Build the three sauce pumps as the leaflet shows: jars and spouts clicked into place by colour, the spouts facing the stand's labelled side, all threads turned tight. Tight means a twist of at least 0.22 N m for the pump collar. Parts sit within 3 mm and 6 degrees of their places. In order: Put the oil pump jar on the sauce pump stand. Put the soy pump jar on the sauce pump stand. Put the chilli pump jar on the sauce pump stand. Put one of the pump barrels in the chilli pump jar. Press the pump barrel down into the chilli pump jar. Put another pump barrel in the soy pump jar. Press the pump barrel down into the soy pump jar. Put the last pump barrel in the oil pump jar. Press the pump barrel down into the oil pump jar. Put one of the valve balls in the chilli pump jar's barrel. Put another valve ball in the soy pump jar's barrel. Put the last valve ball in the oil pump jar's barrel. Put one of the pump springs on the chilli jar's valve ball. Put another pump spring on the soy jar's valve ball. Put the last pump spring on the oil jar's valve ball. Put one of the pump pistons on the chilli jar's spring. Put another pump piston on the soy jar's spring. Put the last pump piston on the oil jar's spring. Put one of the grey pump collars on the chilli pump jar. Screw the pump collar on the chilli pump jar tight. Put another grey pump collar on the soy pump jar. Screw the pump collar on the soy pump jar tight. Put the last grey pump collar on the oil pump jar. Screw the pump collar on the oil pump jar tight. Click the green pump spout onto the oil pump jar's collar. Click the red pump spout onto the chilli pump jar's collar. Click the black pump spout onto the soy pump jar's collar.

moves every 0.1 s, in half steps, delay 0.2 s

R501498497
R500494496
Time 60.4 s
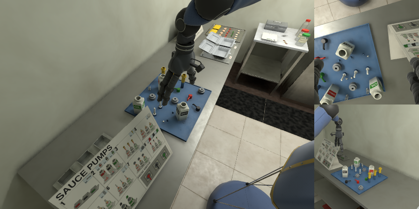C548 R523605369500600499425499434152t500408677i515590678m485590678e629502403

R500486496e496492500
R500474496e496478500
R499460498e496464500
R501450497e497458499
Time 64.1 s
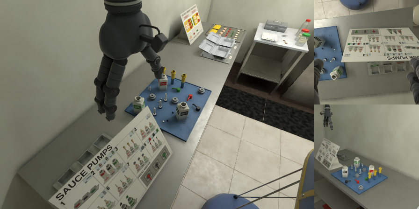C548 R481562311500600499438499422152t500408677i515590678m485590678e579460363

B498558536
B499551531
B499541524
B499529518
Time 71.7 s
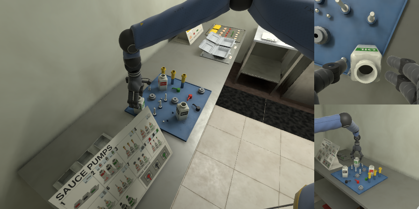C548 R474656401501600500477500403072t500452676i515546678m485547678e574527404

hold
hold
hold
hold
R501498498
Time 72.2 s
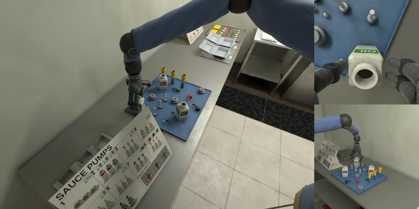C548 R474658401500600500477500403072t500452676i515546678m485547678e574527404

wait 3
Rt500505500i500495500m500495500
R501496498
Rt500505500i500495500m500495500
Rt500505500i500495500m500495500
R502496497t500505500i500495500m500495500
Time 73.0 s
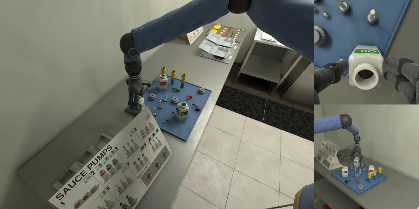C548 R474658401500600500477500403064t500456676i515543678m485543678e574528404

Rt500505500i500495500m500495500
Rt500505500i500495500m500495500
Rt500499500i500495500m500500501
Rt500505499i500497499m500496499
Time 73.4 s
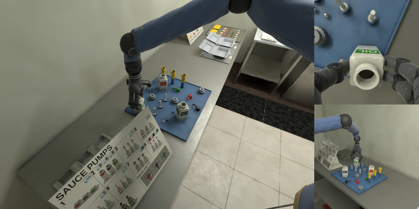C548 R474658401500600500477500403053t500461677i515537678m485538678e574528404

Rt500516496i500489498m500488497
Rt500527492i500482495m500480495
Rt500529491i500479495m500479495
Ri500478494m500477494
Rt500528491i500477494
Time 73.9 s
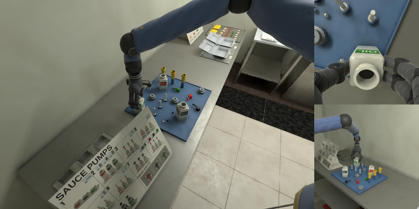C548 R474658401500600500477500403050t500464676i515536678m485536678e574528404

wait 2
R499482494
R495468489
R479460468500504500500
R462464443500508500500
R441468417500510500500e441496463
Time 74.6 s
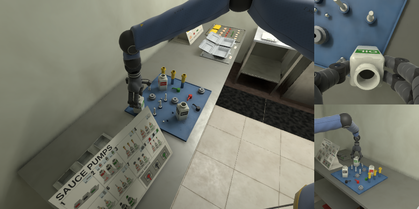C548 R472653399500600500476500403050t500464676i515536678m485536678e573525403

R432472403500512500500e428500454
R424470392500516500500e421502446
R427472392500518500500e418506442
R426474394500518500500e419506438
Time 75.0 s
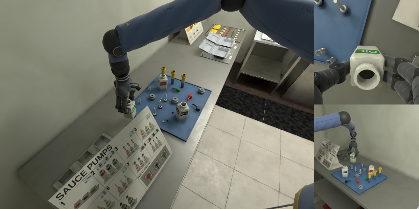C548 R458648380500600500467500406050t500464676i515536678m485536678e560524394

R426476394499518502500e421506435
R427478395499518502500
R431480400500516500500
R439486413500512500500
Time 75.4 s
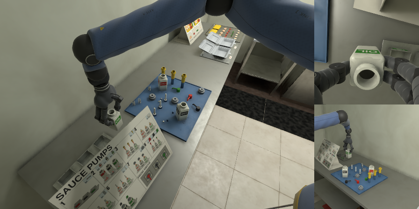C548 R443643358500600499455499411049t500464676i515536678m485536678e545524381

R452492429500508500500
R470498452
R482502470
R490502486e488506486
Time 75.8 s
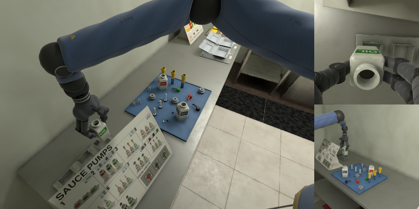C548 R432642344501600499449500414049t500464676i515536678m485536678e534526370

Re493504493
R501496496
hold
hold
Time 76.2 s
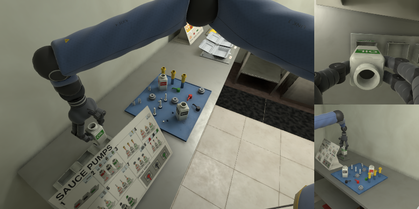C548 R431642342501600499449499414049t500464676i515536678m485536678e532526369

hold
R506510499
R507526500
R507542500
R504546501
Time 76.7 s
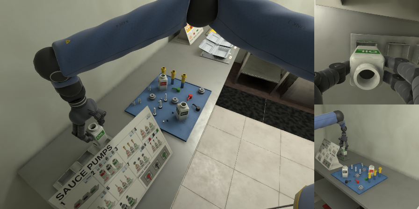C548 R432645342501600499449499414049t500464676i515536678m485536678e533528370

R503546500
R502542497e492530497
R502534497e492522494
R501524498
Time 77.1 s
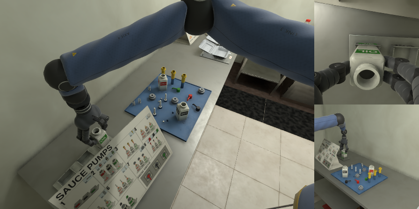C548 R432655343501600499449499414049t500464676i515536678m485536678e532534370

R501520498
R502524497
R502524497500500500500
hold
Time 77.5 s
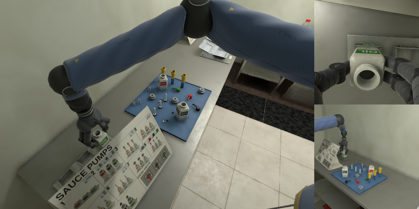C548 R432658342500600499449499414049t500464676i515536678m485536677e531536370

hold
R503514500
R503506500
R503498500
R503492500
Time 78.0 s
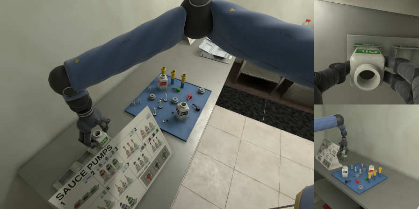C548 R432658342500600499449499414049t500464676i515536678m485536678e531536370

R502490497
R502488497
hold
hold
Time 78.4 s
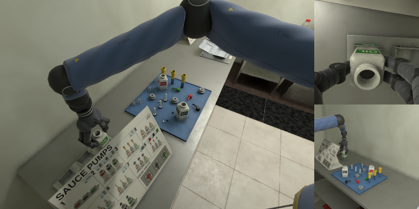C548 R432657342500600499449499414049t500464676i515536678m485536678e532535370

Rt500514497i500488498m500488498
Rt500501500i500499500m500499500
Rt500499500i500501500m500501500
Rt500498500i500502500m500502500
R501494498t500497499i500503499m500503499
